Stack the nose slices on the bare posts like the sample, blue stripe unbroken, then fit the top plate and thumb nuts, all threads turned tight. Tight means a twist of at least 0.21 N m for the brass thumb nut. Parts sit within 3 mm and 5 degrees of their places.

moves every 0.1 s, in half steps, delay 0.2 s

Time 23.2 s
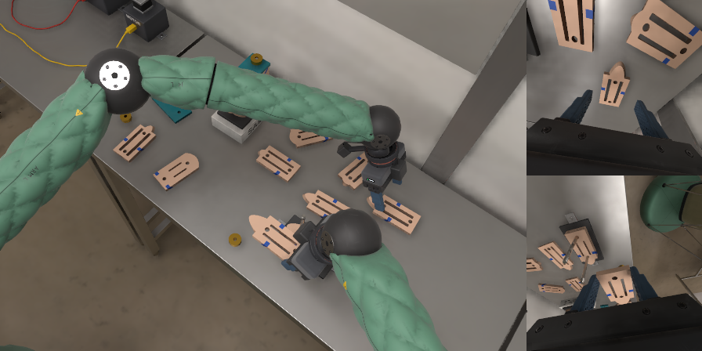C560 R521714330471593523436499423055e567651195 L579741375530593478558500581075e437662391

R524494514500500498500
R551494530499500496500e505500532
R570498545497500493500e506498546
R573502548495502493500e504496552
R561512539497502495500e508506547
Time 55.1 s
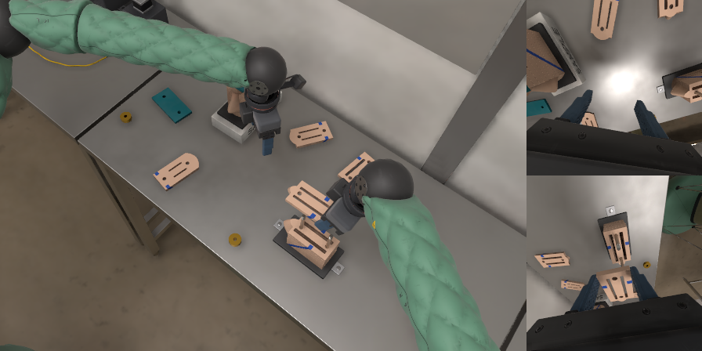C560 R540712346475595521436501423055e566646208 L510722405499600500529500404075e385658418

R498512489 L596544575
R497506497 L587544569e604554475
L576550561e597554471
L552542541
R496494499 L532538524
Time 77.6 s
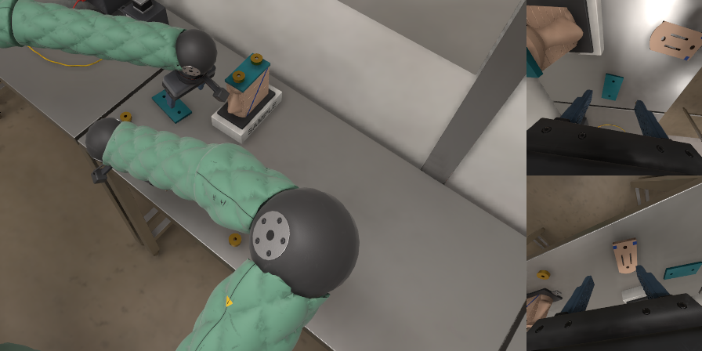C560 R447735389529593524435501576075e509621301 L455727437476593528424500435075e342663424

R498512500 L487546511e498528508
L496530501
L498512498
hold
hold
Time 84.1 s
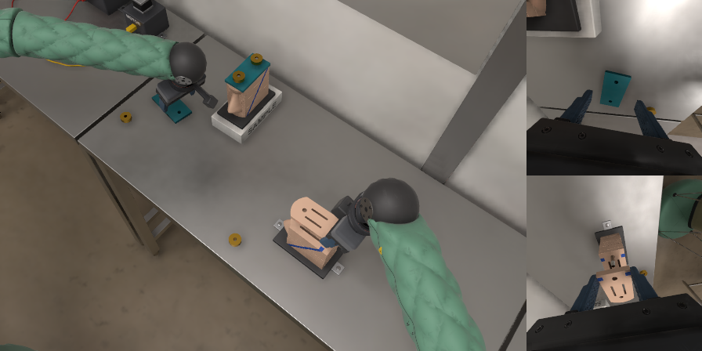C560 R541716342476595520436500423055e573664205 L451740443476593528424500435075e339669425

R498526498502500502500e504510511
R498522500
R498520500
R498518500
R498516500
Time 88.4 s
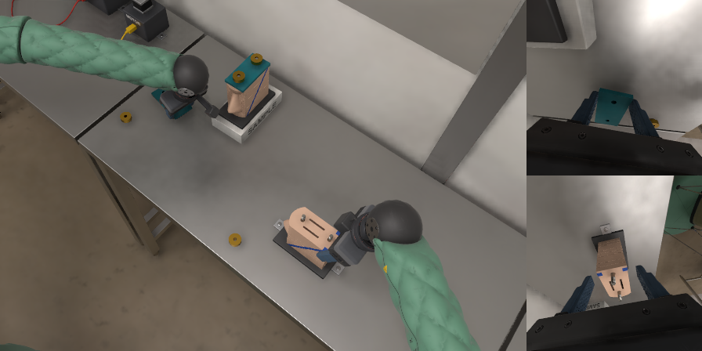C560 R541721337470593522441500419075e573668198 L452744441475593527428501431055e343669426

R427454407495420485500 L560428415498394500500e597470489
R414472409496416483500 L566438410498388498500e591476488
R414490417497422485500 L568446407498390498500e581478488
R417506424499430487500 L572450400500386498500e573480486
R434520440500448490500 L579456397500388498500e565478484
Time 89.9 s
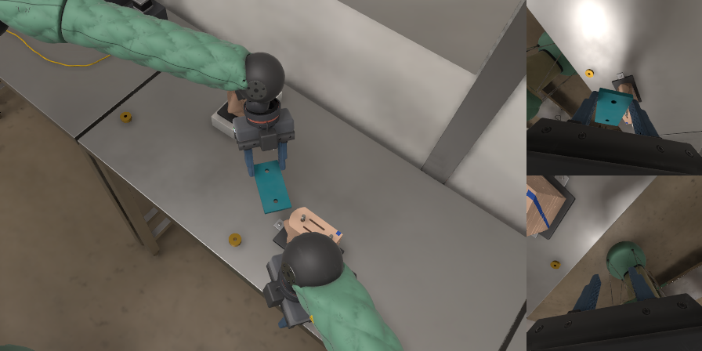C560 R512716304482598494532500405050e572667192 L511711370513595471591500542055e382632406

L556512433500458498500
L537516453
L517518479
L503514495
hold
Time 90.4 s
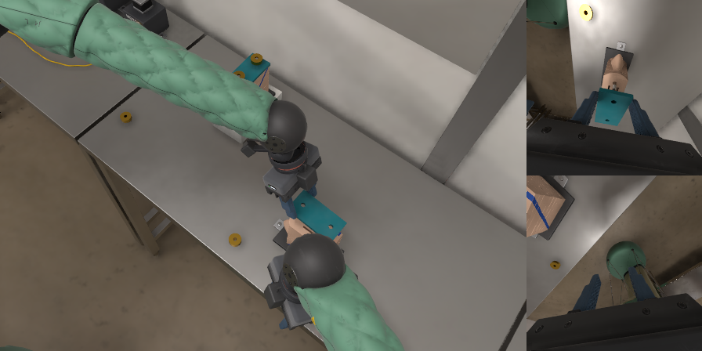C560 R512716304482598494532500405050e572666193 L527714354524595480564500577055e396621393

hold
hold
hold
L496510501
L495520503498498500500
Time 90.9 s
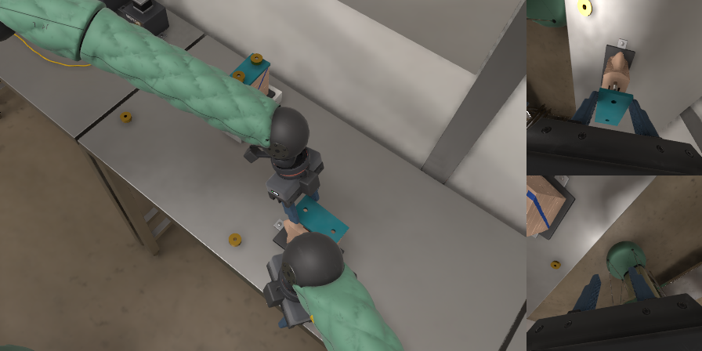C560 R512716304482598494532500405050e572666192 L527715353524595480564499577055e396622393

L495524503
L498518502
L498516498
L496518499e520514501
L496518499
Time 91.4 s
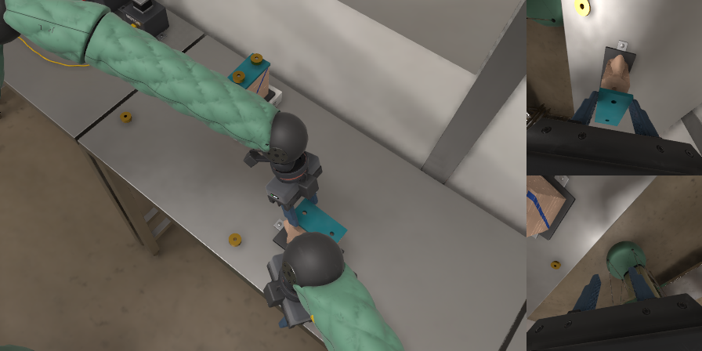C560 R512716304482598494532500405050e572666192 L527721354525595479564500577055e398624395

L498514500
hold
hold
L496496499
hold
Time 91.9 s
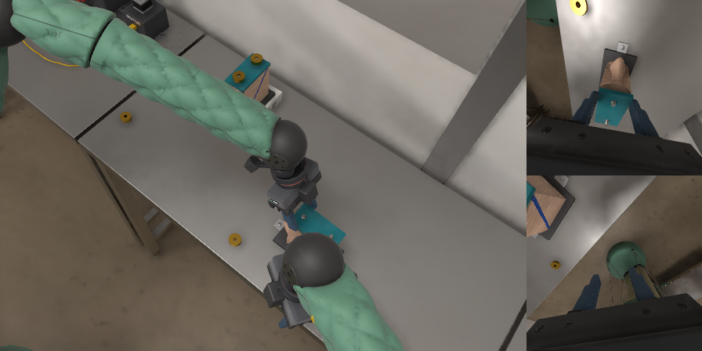C560 R512716304482598494532500405050e572666192 L527725354524595480564500577055e399625394

hold
hold
L496502501495500495500
L496508501492500490520
L496508501
hold
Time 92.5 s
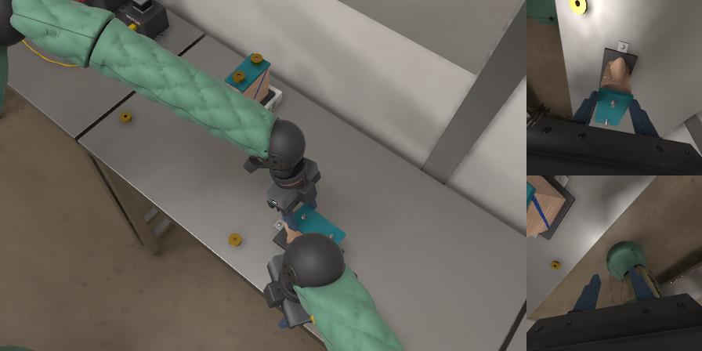C560 R512716304482598494532500405050e572666192 L527726354527593477564500577055e397627397

hold
hold
hold
hold
hold
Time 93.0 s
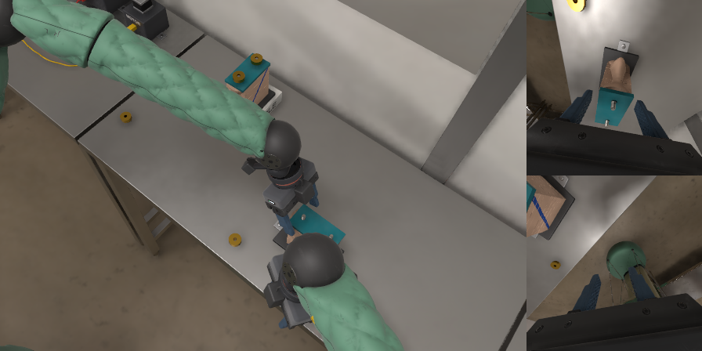C560 R512716304482598494532500405050e572667192 L527726354528593476564500577075e397627397

hold
R487504522501478496500 L476480515
R477512546504454493500 L451466534500502500500
R462522575507438489500e508484617 L420464562503504503500e428500527
R454530594509432488500e504484634 L399478575506506508500e420500527
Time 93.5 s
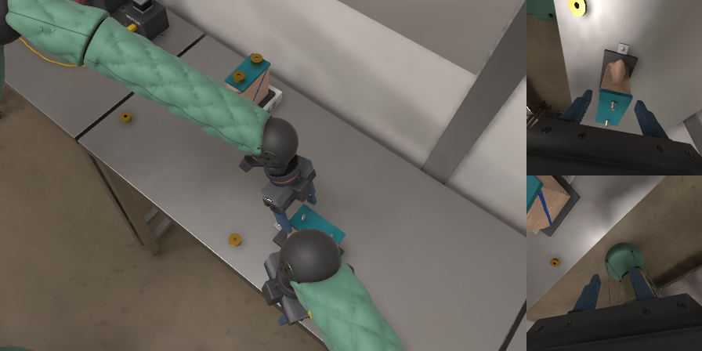C560 R511717309485599493546500411050e573665200 L522723357528593477564500577075e391627400

R448536601509432490500e500492644 L391486582508506510500e416502526
R450538601510434492500e495504638 L389494581510508510500e416508526
R452542602512436492500e491514631 L389500581510508510500e415512524
R453542600512438494500e488520624 L389502581510508510474e413516521
R454546592509450496500e486526614 L384506584508508510500e407534530
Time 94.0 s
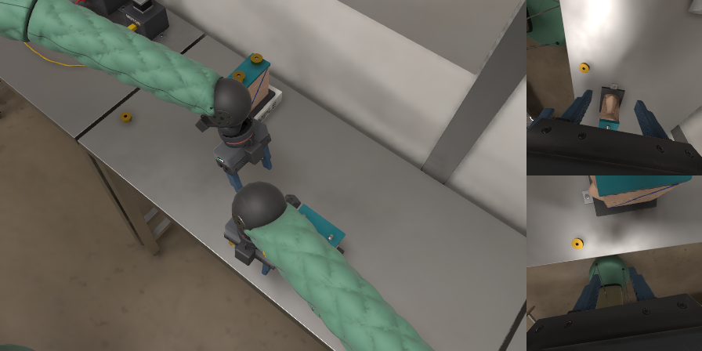C560 R499727334497600495588500452050e572662234 L496721377520596482569499573075e366626405

R462546575507468497500e487528591 L387508583508506510500e405556540
R474544551e491528566 L387512583508506510500e404570542
R485536531504496499500e495524542 L389514583510506510500e405576538
R493526511 L389514581510506509500e405578532
R498514500502500500500 L391516580510506509500e408580526
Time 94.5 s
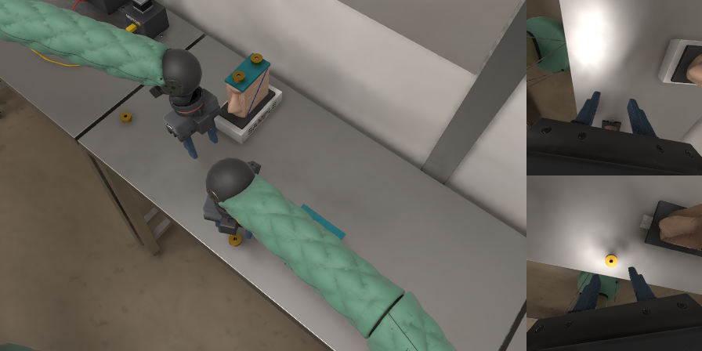C560 R490739352500600499597499477050e568667255 L467724400512599488573500569049e337638413

L391518582510508509500e411582521
L391520582510508510500e414584515
R500498498 L391526584510506510500e419568504
L395526581510506509500e425560497
L396528577508506508500e427572498
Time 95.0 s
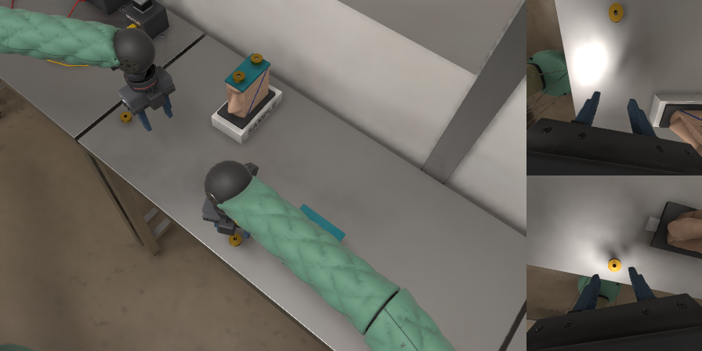C560 R490741352500600500597500477050e569668255 L439729421505600495577499564049e311657416

L404530568506504508500
L421534558505502505500
L448530539
L473526520
L490516506
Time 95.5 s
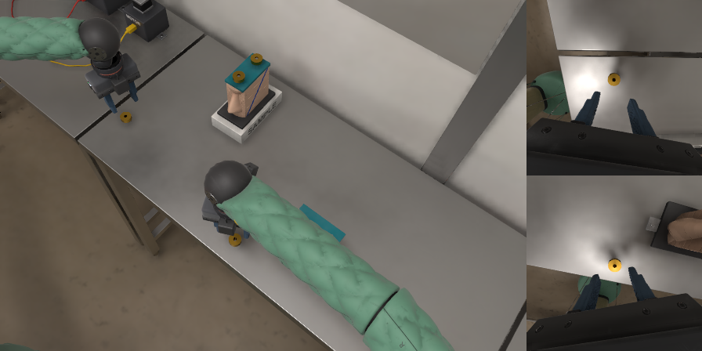C560 R490741352500600500597500477050e569668255 L417738438500600500579500561049e293672413

L498508498
hold
hold
hold
hold
hold
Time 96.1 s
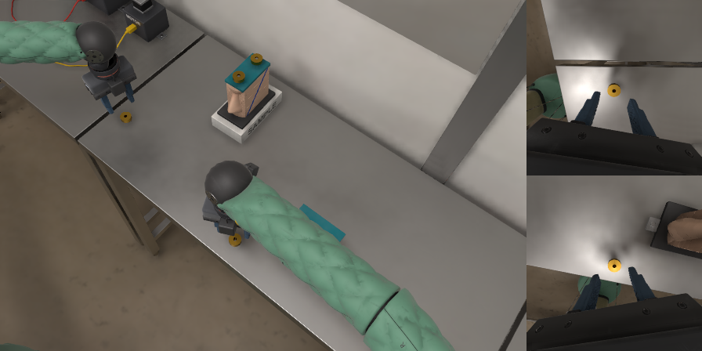C560 R490741352500600500597500477050e569668255 L415741439500600500579500562049e292674413

R503498497 L503496497
R503498495
L503496497
L501496496
hold
R498502498
R498520498
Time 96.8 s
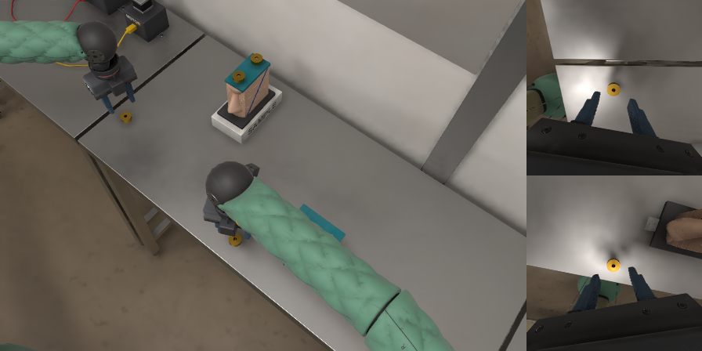C560 R490741352500600500597500477050e569668255 L416741439500600500579500562049e292674413

R501540496
R501550496
R500550498
R498542498
R498528498e499516512
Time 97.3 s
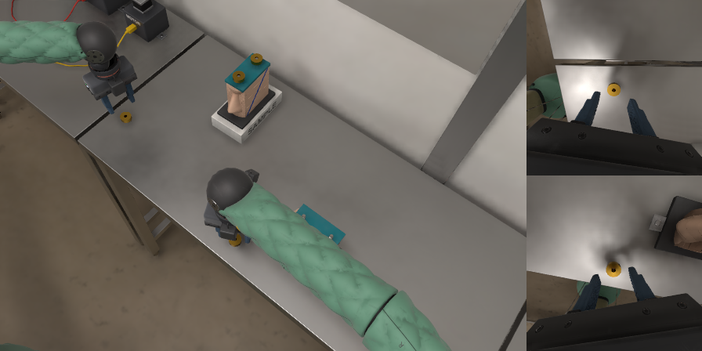C560 R490749352500600500597500477050e570674256 L416741439500600500579500562049e292674413

R501510496
hold
hold
hold
R500498498500500500460
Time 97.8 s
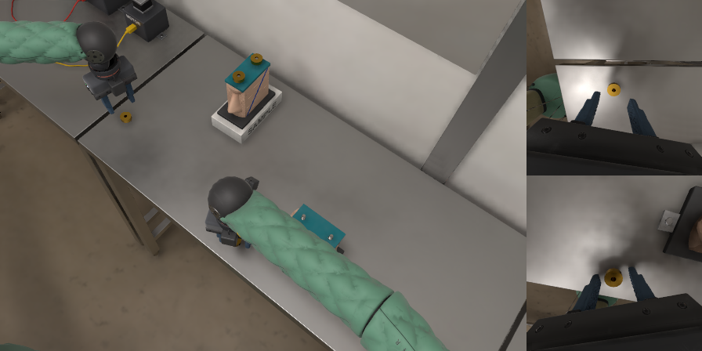C560 R490755352500600500597500477050e570675257 L416741439500600500579500562049e292674413

R498498498500500500460
R498498498500500500460
R500498498500500500460
hold
hold
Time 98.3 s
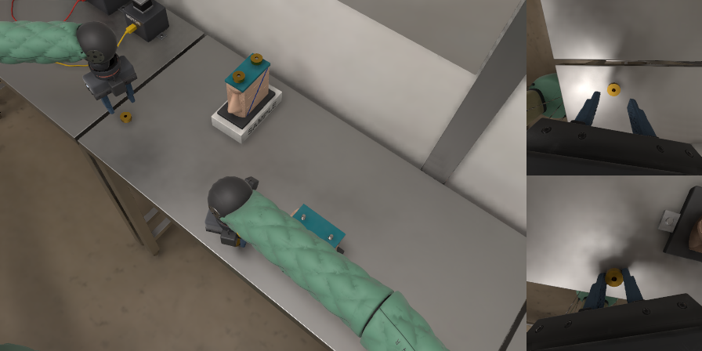C560 R490755352500600500597500477028e570675257 L416741439500600500579500562049e292674413

R501492496
R503470497
R510440494
R528412492500496500500e500466471
R546398488500490500500e504464456
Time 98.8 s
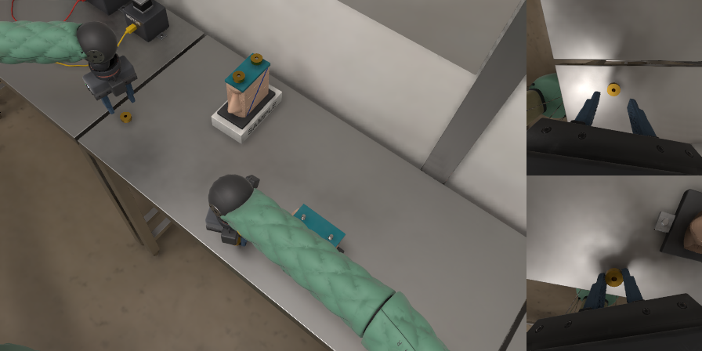C560 R491749352500600500597500477028e570673255 L416741439500600500579500562049e292674413

R565392486500486500500e507468444
R576398482500484500500e507478442
R586408481500484500500e507486442
R591416480500484500500e507490444
R595424479500482500500e506496446
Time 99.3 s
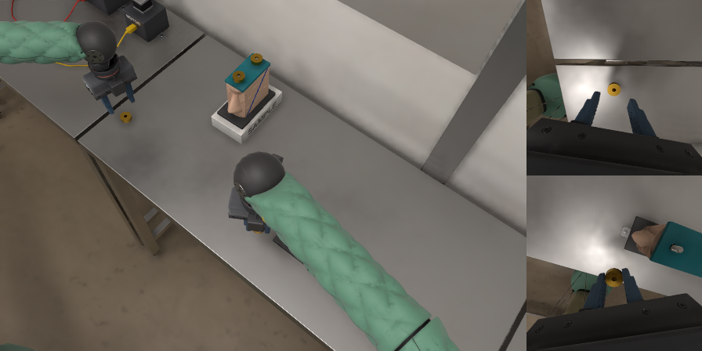C560 R508724348500600500599500489028e572665239 L416741439500600500579500562049e292674413

R601430478500482498500e505500450
R599444478500482498500e505506458
R595456479500484500500e506510464
R573482484500490500500e505512479
R556502488500494498500
